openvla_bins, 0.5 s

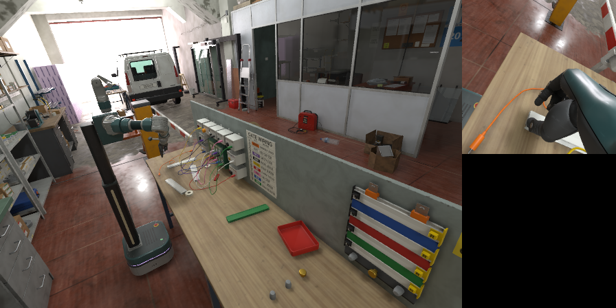R -579 9 1875, -2 95 32, -40 -30 86, 12, tips 15 28 124, 16 66 126, 6 43 74, -10 40 66, -21 39 59. Base. Camera 1763, -11 -89 -44

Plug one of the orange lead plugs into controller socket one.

109 155 126 87 43 74 31 128 128 128 128 128 128 128 128 128 128 128 128 128 128 128 128 128 128
